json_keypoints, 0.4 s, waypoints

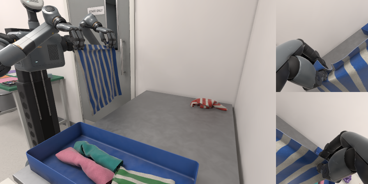R 546 -78 1224, 28 0 -96, 96 1 28, 0, tips 17 46 121, 24 57 125, 6 55 123, -13 52 121. L 547 154 1226, 28 0 -96, -96 0 -28, 0, tips 18 -47 120, 24 -57 124, 6 -56 124, -13 -53 121. Base. Camera 1187 -632 1260, -46 83 -32, 88 48 0
{"right": {"points": [512.2, -78.0, 1339.7, 536.1, -77.9, 1221.7, 555.3, -77.7, 1227.3], "thumb": [17.0, 45.6, 120.6], "index": [24.4, 56.7, 124.6], "middle": [5.6, 55.3, 123.2], "ring": [-13.0, 51.5, 121.0]}, "left": {"points": [514.0, 154.0, 1340.8, 537.8, 153.6, 1222.8, 557.0, 153.6, 1228.4], "thumb": [17.6, -46.7, 120.3], "index": [24.4, -57.4, 124.1], "middle": [5.6, -56.3, 123.7], "ring": [-13.1, -53.1, 121.3]}, "base": [0.0, 0.0, 0.000]}

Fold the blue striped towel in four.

{"right": {"points": [512.1, -78.3, 1339.7, 536.1, -78.2, 1221.7, 555.3, -78.0, 1227.3], "thumb": [19.6, 59.4, 114.6], "index": [23.3, 43.7, 119.2], "middle": [5.6, 51.8, 121.8], "ring": [-13.1, 51.4, 121.0]}, "left": {"points": [514.0, 154.2, 1340.8, 537.9, 154.0, 1222.7, 557.1, 153.9, 1228.3], "thumb": [19.5, -58.8, 114.8], "index": [23.5, -45.2, 119.2], "middle": [5.6, -52.4, 121.4], "ring": [-13.3, -53.8, 121.3]}, "base": [-0.2, 0.0, 0.000]}
